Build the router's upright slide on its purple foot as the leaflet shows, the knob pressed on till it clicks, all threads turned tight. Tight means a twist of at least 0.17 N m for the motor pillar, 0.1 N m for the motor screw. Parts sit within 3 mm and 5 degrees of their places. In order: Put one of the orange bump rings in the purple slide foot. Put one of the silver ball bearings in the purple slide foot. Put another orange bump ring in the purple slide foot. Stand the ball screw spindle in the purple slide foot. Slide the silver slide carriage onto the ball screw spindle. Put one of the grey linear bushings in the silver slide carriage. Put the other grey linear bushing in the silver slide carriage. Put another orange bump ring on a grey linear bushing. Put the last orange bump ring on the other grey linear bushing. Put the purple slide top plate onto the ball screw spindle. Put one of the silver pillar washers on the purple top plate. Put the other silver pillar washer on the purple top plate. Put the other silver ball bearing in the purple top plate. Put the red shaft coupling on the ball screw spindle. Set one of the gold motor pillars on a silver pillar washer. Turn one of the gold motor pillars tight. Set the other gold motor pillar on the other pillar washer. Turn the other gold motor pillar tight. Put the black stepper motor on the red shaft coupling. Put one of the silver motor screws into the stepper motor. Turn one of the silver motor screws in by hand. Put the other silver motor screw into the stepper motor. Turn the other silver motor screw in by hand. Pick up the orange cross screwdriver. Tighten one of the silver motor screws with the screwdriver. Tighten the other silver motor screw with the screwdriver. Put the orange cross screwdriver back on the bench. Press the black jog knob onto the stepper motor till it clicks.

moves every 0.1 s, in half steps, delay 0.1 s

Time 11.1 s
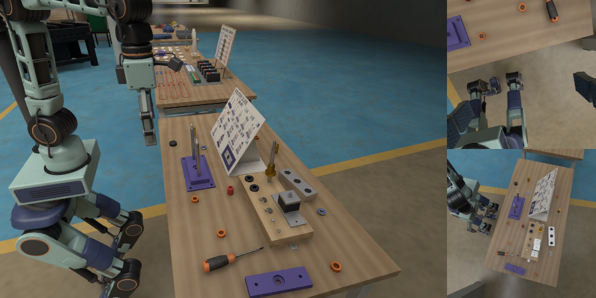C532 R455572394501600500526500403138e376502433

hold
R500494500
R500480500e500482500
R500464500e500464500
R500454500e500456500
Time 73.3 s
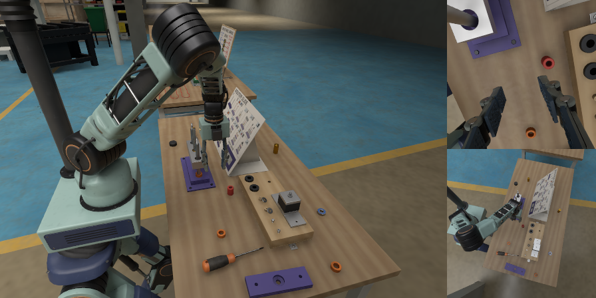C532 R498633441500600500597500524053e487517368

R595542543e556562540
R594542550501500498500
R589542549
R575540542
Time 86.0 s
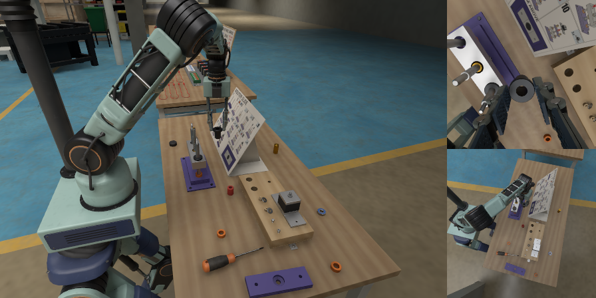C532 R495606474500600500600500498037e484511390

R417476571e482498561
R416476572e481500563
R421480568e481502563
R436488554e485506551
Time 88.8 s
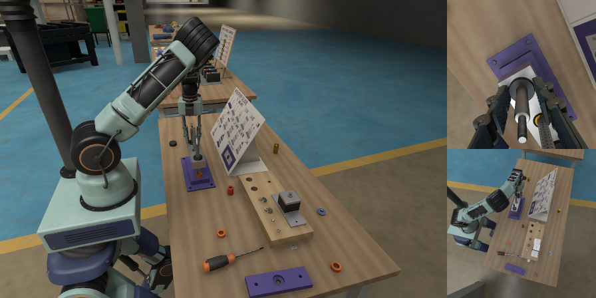C532 R469636497500600499600500498037e485525422

hold
hold
hold
hold
R500476500
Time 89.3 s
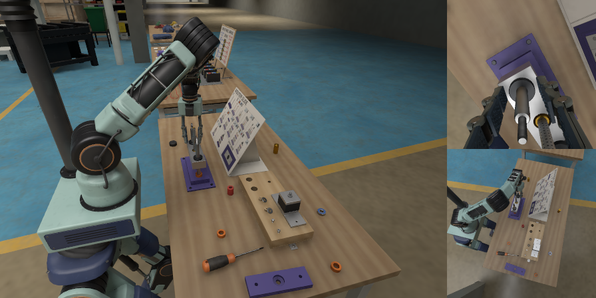C532 R469636497500600499600500498048e485525422

R501448498
R502422497
R502406492e484462463
R505400482e483460456
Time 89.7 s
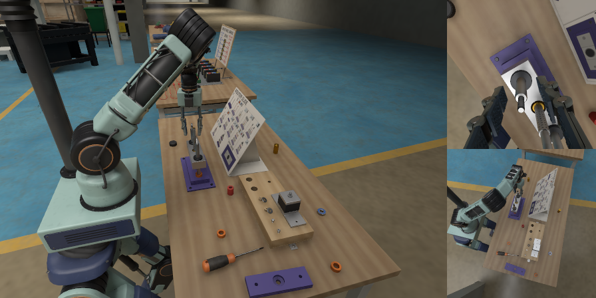C532 R470623497500600500600500498048e482520419

R508400473e480458450
R512416461e480462445
R516432451500500500496e480464441
R520452440e482468437
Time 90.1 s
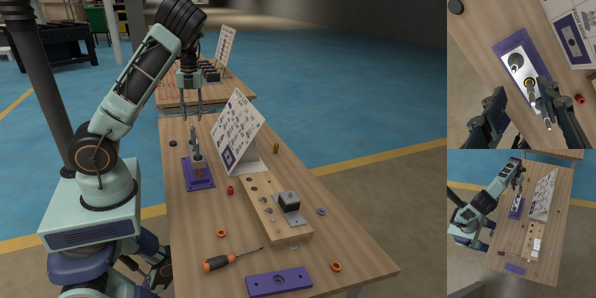C532 R471603490500600500600500499048e478511408

R522470432
R525492427
R525508422
R527524414e492490432
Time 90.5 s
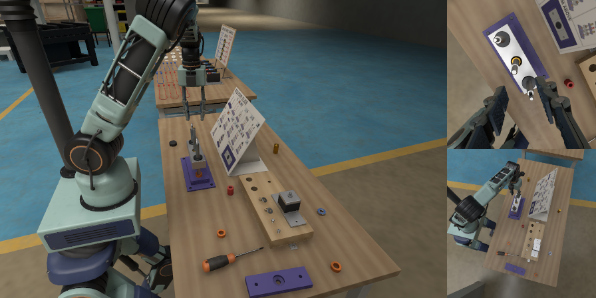C532 R476598475500600501600500499044e474504393

R530536409e495496431
R531548407e496500434
R529554411e496504438
R528558413e499508444
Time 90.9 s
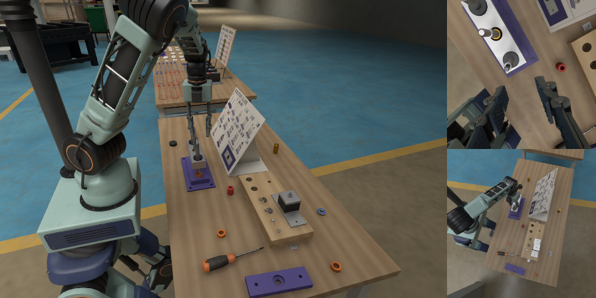C532 R482607456500600500600500499044e472502377

R527562414e500510450
R525562418e502510455
R526564416e502512455
R526564416e503514458
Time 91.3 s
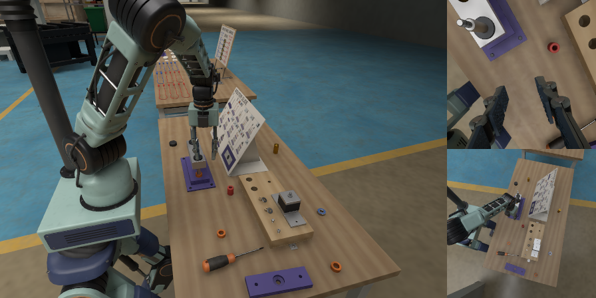C532 R488620437500600500600500499044e472504365

R526566416e503516461
R528566417e505518462
R527564419e507520463
R525564418e509522464
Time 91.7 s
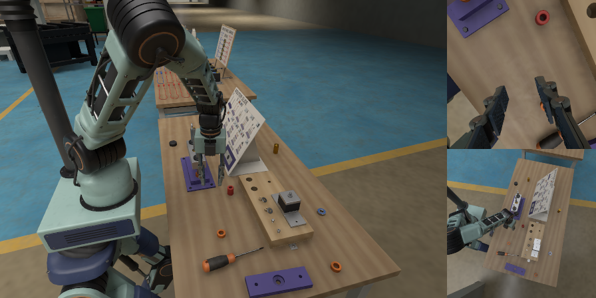C532 R494635419500600500600500499044e473508356

R525564418e509526464
R526564421e510530465
R525562422e512532466
R522554436e514528471
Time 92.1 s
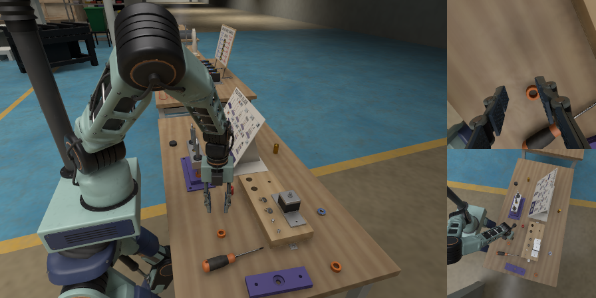C532 R499650401500600500600500499044e476515347

R515540456
R507522479
R501506494
hold
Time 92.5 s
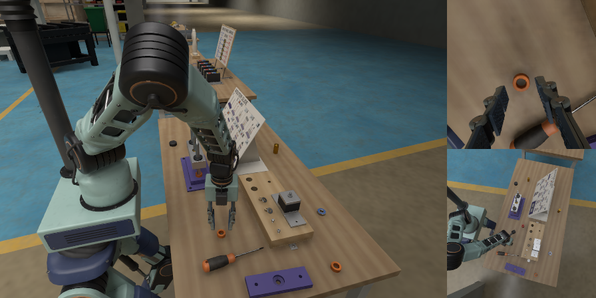C532 R501657393500600500600500499044e478520342

R500498500
hold
hold
R500520500
R500540500
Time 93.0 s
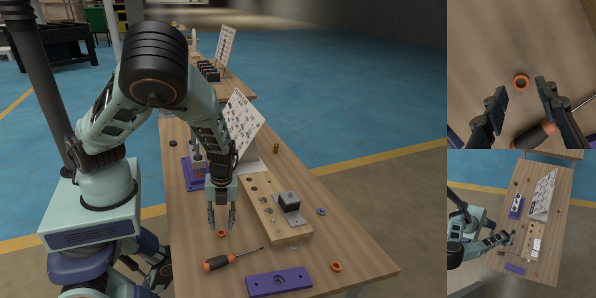C532 R501657393500600499600500498044e478520342

R500542500
R500534500
R500518500
R500506500
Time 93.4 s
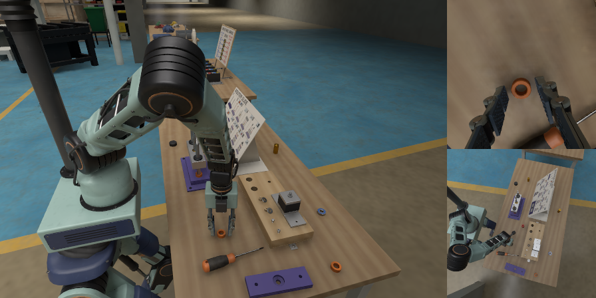C532 R501665393500600499600500498044e484525343

hold
R500500500500500500472
hold
hold
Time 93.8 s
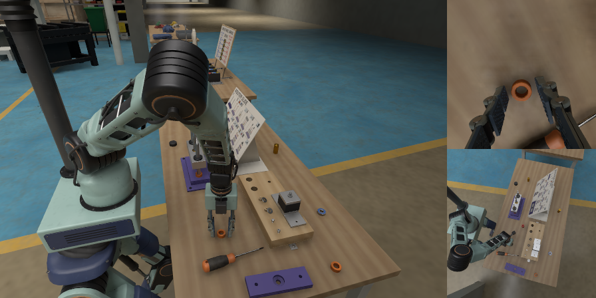C532 R501666393500600499600500498043e485526344

hold
hold
hold
hold
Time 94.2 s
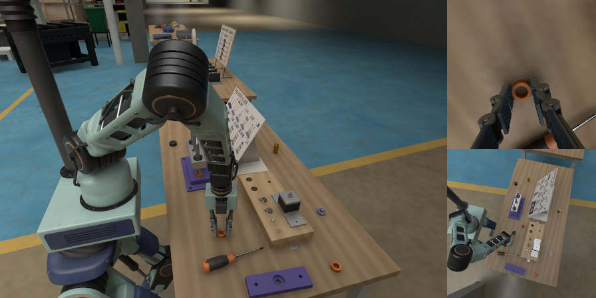C532 R501666393500600499600500498027e485526344

hold
R500472500e479482493
R499442502e456460492
R496414507e437442495
R495402513e426438498
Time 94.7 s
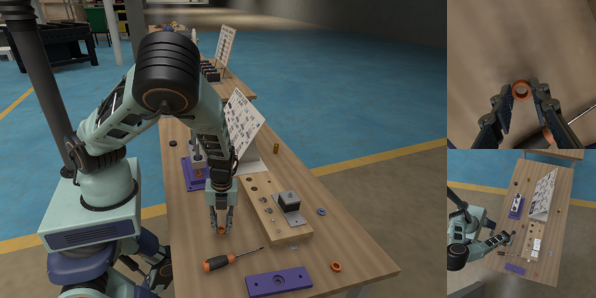C532 R502660393501600499600499498027e480521343

R492394523e424440501
R488394534e431450505
R483404548e443460512
R480412560e458468518
